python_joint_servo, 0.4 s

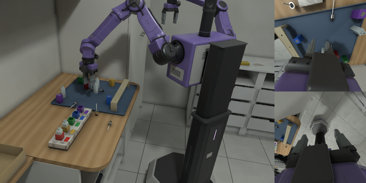R joints 132 29 80 85 78 131 -170, 464 -102 418, 0 0 -100, 0 -100 0, 94. L joints 144 11 -49 110 43 -49 60, 347 548 130, 0 1 -100, 89 45 0, 35. Torso joints 736. Base. Camera -778 986 704, 73 -51 -46, -54 -84 6
right.servo_j([2.306, 0.499, 1.402, 1.478, 1.361, 2.295, -2.975])
right.gripper.move(0.094)
left.servo_j([2.518, 0.185, -0.855, 1.917, 0.751, -0.858, 1.049])
left.gripper.move(0.035)
torso.move(0.736)
base.move(0.000, 0.000, 0.000)

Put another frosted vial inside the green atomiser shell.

right.servo_j([2.306, 0.498, 1.403, 1.477, 1.361, 2.295, -2.975])
left.servo_j([2.416, 0.044, -0.655, 1.843, 0.810, -0.879, 1.170])
